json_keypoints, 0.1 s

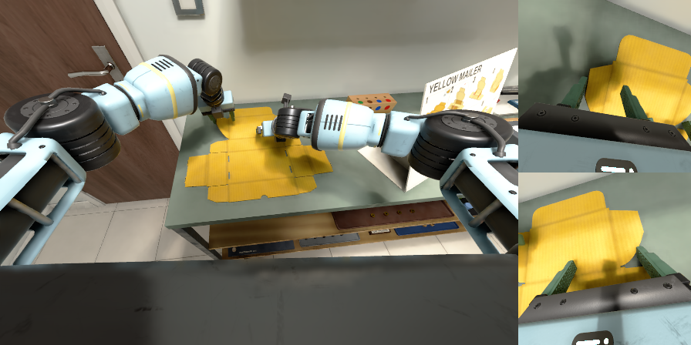R 685 -68 17, 69 10 -72, 12 -99 -2, 109. L 730 123 40, 36 -5 -93, 10 -99 10, 61. Base. Head -1 55. Camera 178 -2 469, 57 -1 -82, -2 -100 0
{"right": {"points": [602.6, -79.8, 103.2, 677.3, -3.9, 18.2, 692.7, -131.9, 15.3]}, "left": {"points": [686.3, 129.1, 151.6, 733.5, 82.4, 43.8, 725.6, 162.6, 36.0]}, "base": [0.0, 0.0, 0.000], "head": [-0.022, 0.968]}

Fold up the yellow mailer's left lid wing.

{"right": {"points": [604.8, -79.3, 87.2, 676.3, -2.8, -0.4, 692.1, -131.8, -3.7]}, "left": {"points": [687.9, 128.3, 154.8, 733.7, 69.1, 52.9, 729.7, 147.0, 36.9]}, "base": [0.0, -0.1, -0.001], "head": [-0.022, 0.966]}
